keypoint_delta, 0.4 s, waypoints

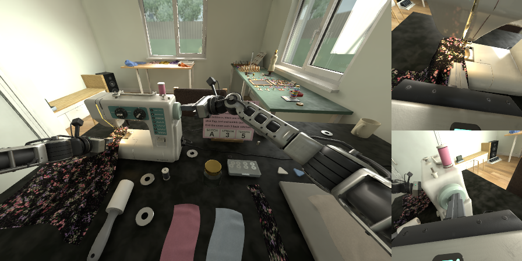R -49 230 505, -86 26 43, 45 -1 90, 0. L -394 373 466, 8 50 86, 99 5 -13, 0. Base. Head 6 34. Camera 478, 0 57 82, 100 0 0

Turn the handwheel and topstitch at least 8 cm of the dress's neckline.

R494511479497500494501500502 L500501498505500500496499502 B500500500 E500500
